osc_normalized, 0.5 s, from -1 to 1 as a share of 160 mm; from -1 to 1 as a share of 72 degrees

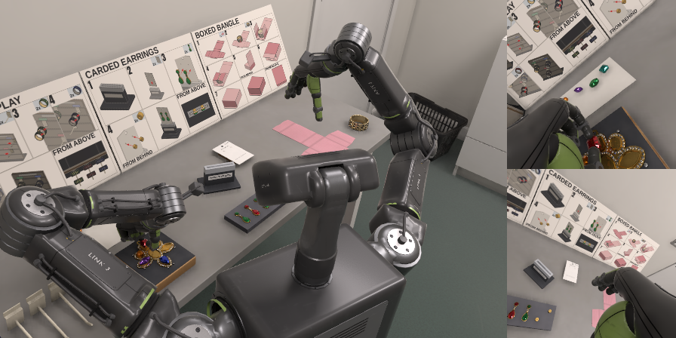R 439 -287 1173, 0 0 -100, 100 0 0, 96, tips 15 -12 123, 21 106 124, 4 106 125, -13 107 122, -28 104 102. L 447 128 893, 0 -1 -100, -96 -30 0, 6, tips 18 -31 107, 18 -60 109, 7 -45 63, -10 -42 56, -22 -42 51. Base. Camera -416 447 1790, 66 -47 -59, -53 -85 8

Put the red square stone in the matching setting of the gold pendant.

[0.000, 0.000, 0.000, 0.000, 0.000, 0.000, -1.00, 0.000, 0.000, 0.000, 0.000, 0.000, 0.000, 0.000, 0.000, 0.000, 0.000, 0.000, 0.000, 0.000, 0.000, 0.000, 0.005, -0.001, -0.074, 0.000, 0.000, 0.000, 1.00, 0.000, 0.000, 0.000, 0.000, 0.000, 0.000, 0.000, 0.000, 0.000, 0.000, 0.000, 0.000, 0.000, 0.000, 0.000, 0.000, 0.000, 0.000]
